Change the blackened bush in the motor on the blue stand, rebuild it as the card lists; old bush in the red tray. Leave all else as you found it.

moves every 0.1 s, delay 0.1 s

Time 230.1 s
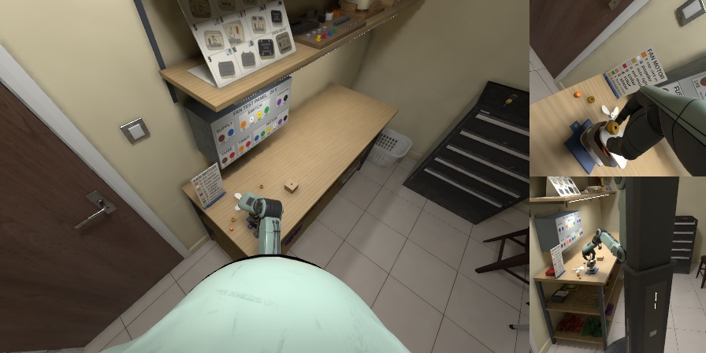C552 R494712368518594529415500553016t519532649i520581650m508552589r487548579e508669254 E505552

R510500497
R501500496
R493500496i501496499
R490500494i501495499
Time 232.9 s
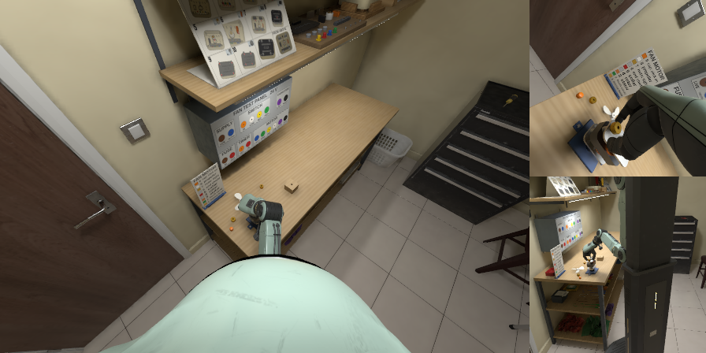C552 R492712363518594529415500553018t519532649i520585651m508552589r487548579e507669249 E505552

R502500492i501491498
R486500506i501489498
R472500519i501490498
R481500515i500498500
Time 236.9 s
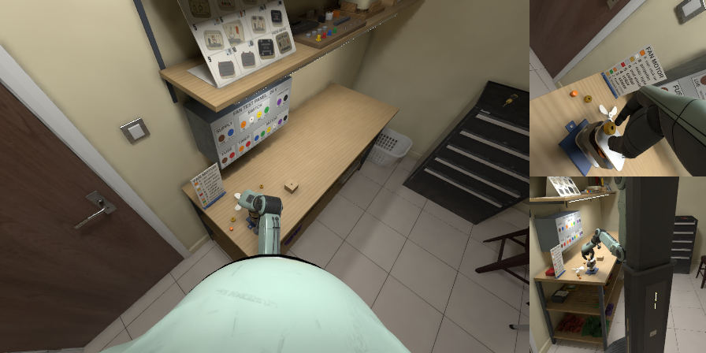C552 R495712367518594529415500553010t518537648i520580650m508552589r487548579e508669254 E505552

R499499494t501495500
R491500495t501495501
R490501492i501496499
R493500488i501495499
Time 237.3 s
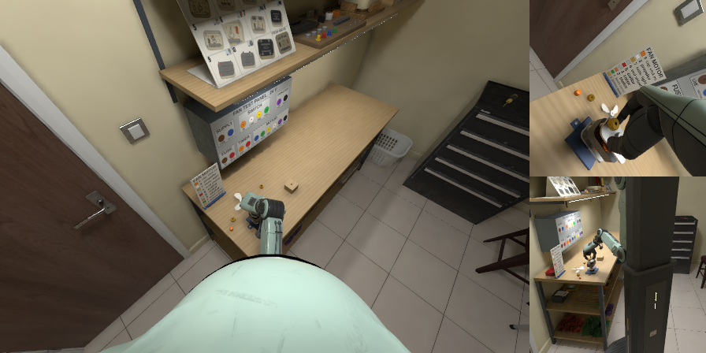C552 R493712365518594529415500553016t520533649i520584651m508552589r487548579e507669251 E505552

R497500486t500499500i501494499
R502500487i501493499
R502500491i501491499
R486501506i501490498
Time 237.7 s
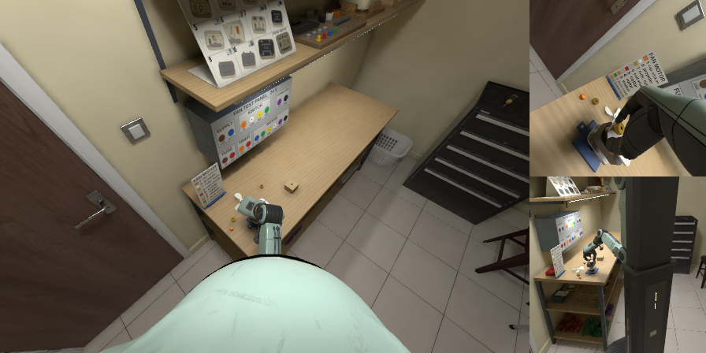C552 R492712361518594529415500553018t520532649i520584651m508552589r487548579e507669247 E505552

R472501519i501490498
R481500516i500498500
R499500505i499503501
R508500503t498505499i499504501
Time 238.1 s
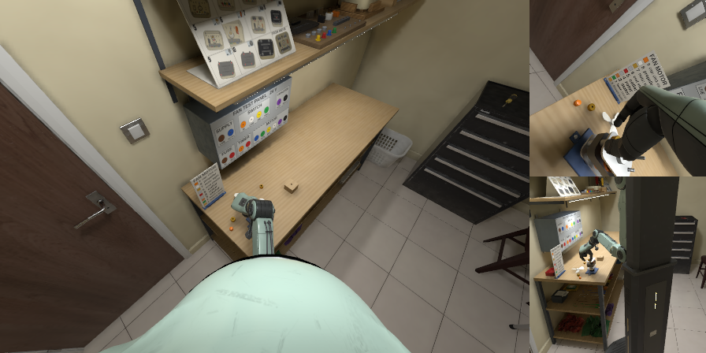C552 R485712366519594529415501553018t522528649i521577650m508552589r487548579e507669252 E505552

R510500505t497506499
R509500509t496504499i500502500
R506500512t495504499
R502500513t495505499
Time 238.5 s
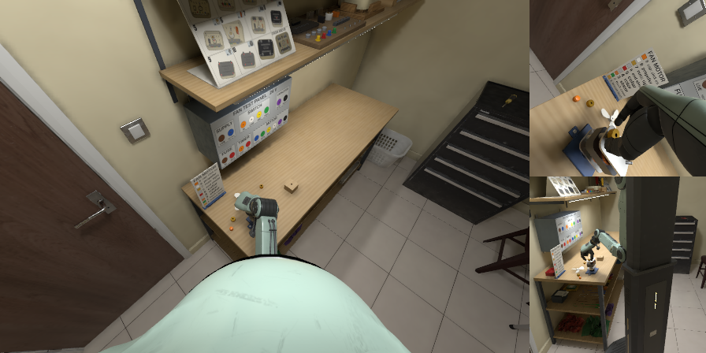C552 R488712368518594529415500553019t521528649i520580650m508552589r487548579e507669255 E505552

R502500510t495507499
R514500498t497508499
R525500486t499507499
R515499487t502501500
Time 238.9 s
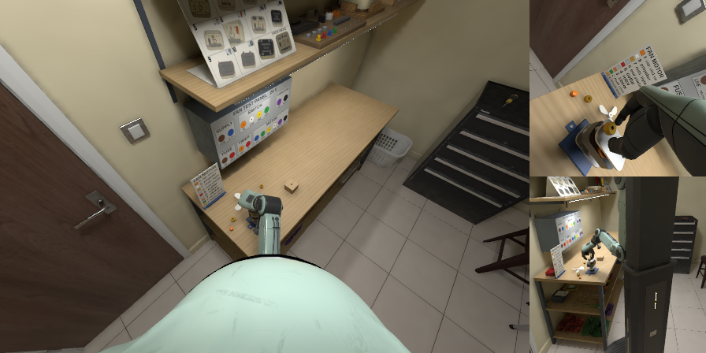C552 R495712367518594529415500553012t516535648i520581650m508552589r487548579e508669254 E505552

R498499494t503497500
R491501495
R490500492i501495499
R493500489i501494499
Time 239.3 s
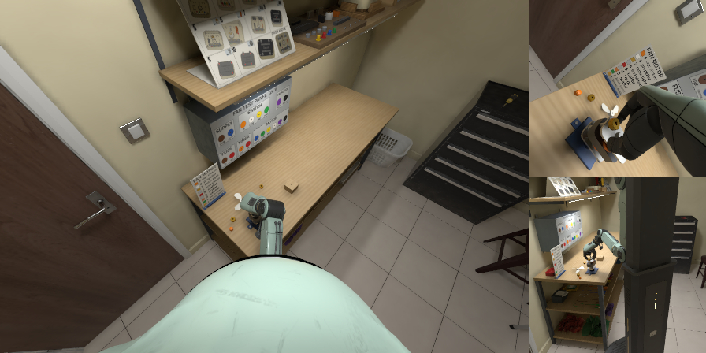C552 R493712365518594529415500553017t519532648i520584651m508552589r487548579e507669251 E505552

R497500487
R502500487i501492499
R502501491
R486501506i501489498
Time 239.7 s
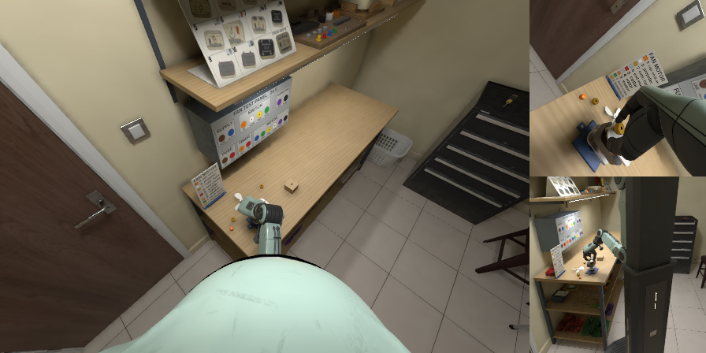C552 R492712361518594529415500553017t519532648i520585651m508552589r487548579e507669247 E505552

R472500518
R481500515i500498499
R499500505i499504501
R508500503
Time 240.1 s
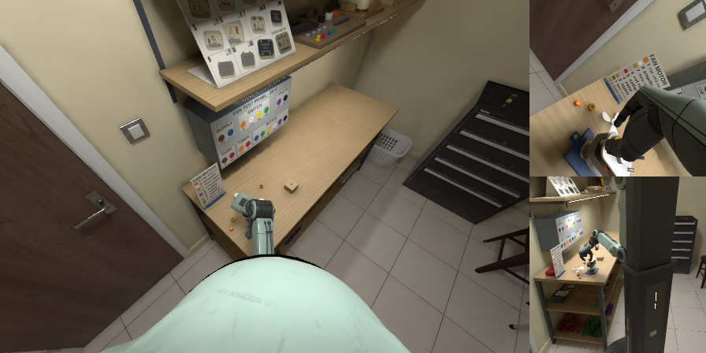C552 R485712365519594529415501553017t521529649i521577649m508552589r487548579e507669252 E505552

R510501506t497505500i499504501
R509501509
R506501512t495504500i500501500
R502500513
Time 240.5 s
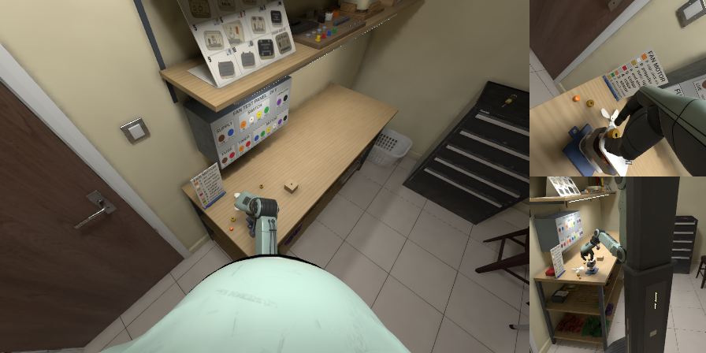C552 R488712368518594529415500553019t521528649i520580650m508552589r487548579e507669255 E505552

R502499510t496507499
R514499498t498508499
R525500486t500507499
R515500487t502500500
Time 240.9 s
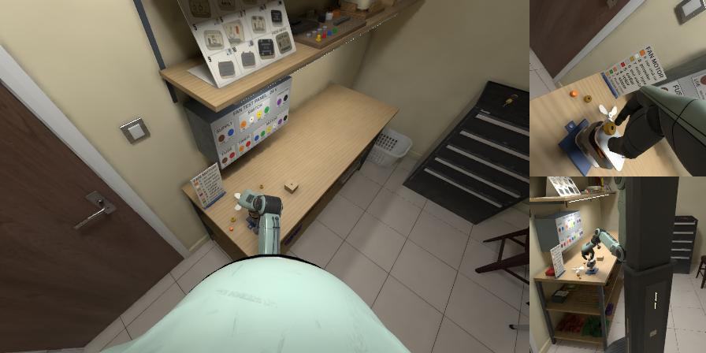C552 R495712367518594529415500553012t517535649i520580650m508552589r487548579e508669254 E505552

R498500494t502497500
R491501495
R490500492t501498500i501495499
R493500489
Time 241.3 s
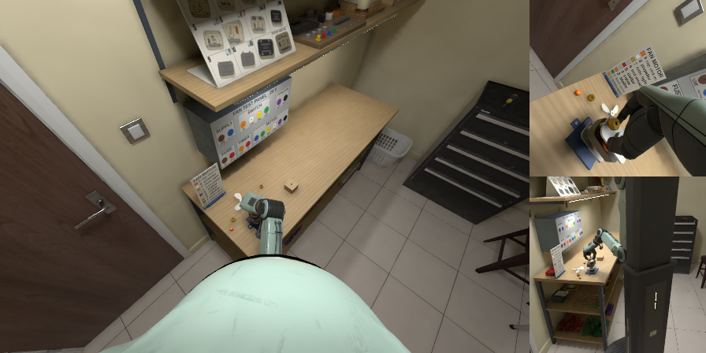C552 R493712365518594529415500553017t519532649i520584651m508552589r487548579e507669251 E505552

R497500487i501494499
R502500487i501493499
R502501490i501491498
R486501505i501489498
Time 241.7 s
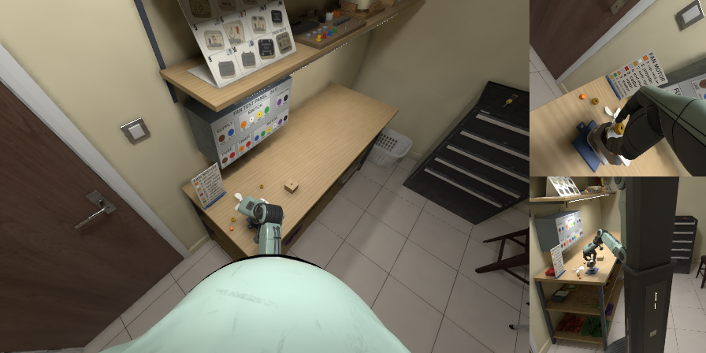C552 R492712361518594529415500553017t519532649i520585651m508552589r487548579e507669247 E505552

R471500519i501490498
R480500516i500498500
R499500505i499503501
R509500503t498505499i499504501
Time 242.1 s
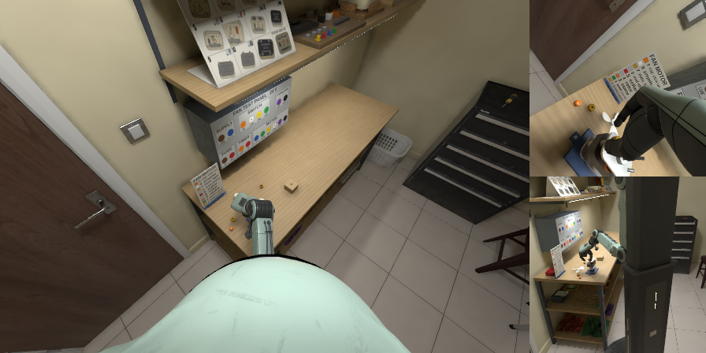C552 R485712365519594529415501553017t522528649i521577649m508552589r487548579e507669252 E505552

R511501505t497505499
R509501509t496504499i500502500
R506501511t495504499
R503500508
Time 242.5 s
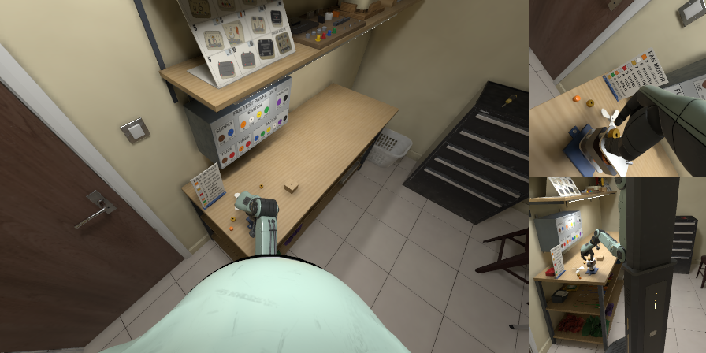C552 R488712368518594529415500553018t521529649i520580650m508552589r487548579e507669255 E505552

Rt496506499
Rt498506499
Rt500506499
Rt502506499
